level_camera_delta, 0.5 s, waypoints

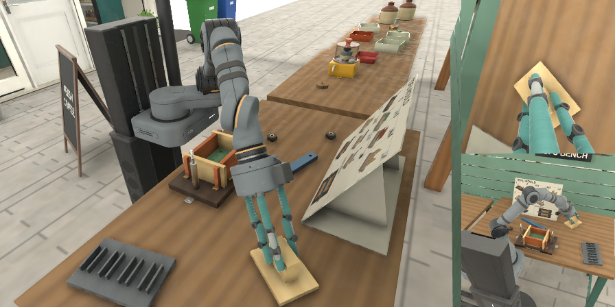R 79 496 358, 24 79 -56, -92 0 -39, 44. Base. Camera 546, -2 56 83, 100 4 0

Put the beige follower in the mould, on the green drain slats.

R500477501500500500489 B500500500
